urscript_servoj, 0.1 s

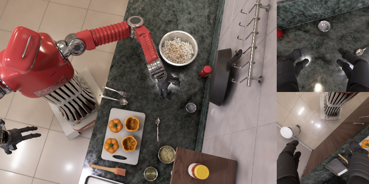R joints 137 45 -90 108 128 -108 -21, 383 -195 286, 0 0 -100, 0 100 0, 126, tips 18 -74 147, 18 74 147, -18 74 147, -18 -74 147. L joints 44 80 -19 104 -114 88 -50, 523 572 99, 47 22 -86, 43 -90 0, 82, tips 18 49 147, 18 -49 146, -18 -49 146, -18 49 146. Torso joints 367. Camera 727 224 1412, -22 14 -97, 53 85 0
servoj([2.3986, 0.7883, -1.5672, 1.8777, 2.2395, -1.8809, -0.3705]) # right
rq_move(0) # right
set_thumb([0.018, -0.074, 0.147]) # right
set_index([0.018, 0.074, 0.147]) # right
set_middle([-0.018, 0.074, 0.147]) # right
set_ring([-0.018, -0.074, 0.147]) # right
servoj([0.7732, 1.3924, -0.3255, 1.8191, -1.9859, 1.5396, -0.8677]) # left
rq_move(89) # left
set_thumb([0.018, 0.049, 0.147]) # left
set_index([0.018, -0.049, 0.146]) # left
set_middle([-0.018, -0.049, 0.146]) # left
set_ring([-0.018, 0.049, 0.146]) # left
set_torso([0.367])

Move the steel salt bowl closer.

servoj([2.4009, 0.7947, -1.5663, 1.8771, 2.2422, -1.8926, -0.3747]) # right
servoj([0.8827, 1.2263, -0.3863, 1.6666, -2.1960, 1.5309, -0.9107]) # left
set_torso([0.368])
